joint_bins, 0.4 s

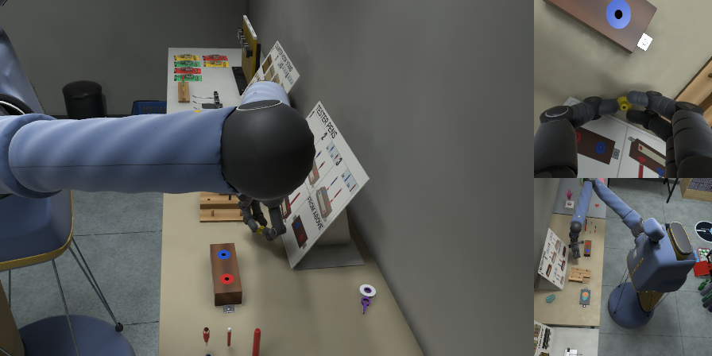R joints 118 47 -119 126 -73 10 62, 614 -249 54, 0 1 -100, -24 97 0, 10, tips 0 -18 158, 15 15 160, -15 16 160. Torso joints 550. Base. Camera 253 -1064 797, 34 77 -55, 93 -36 7

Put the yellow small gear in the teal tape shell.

132 98 142 129 132 141 112 0 128 128 128 128 128 128 128 128 128 127 128 128 128
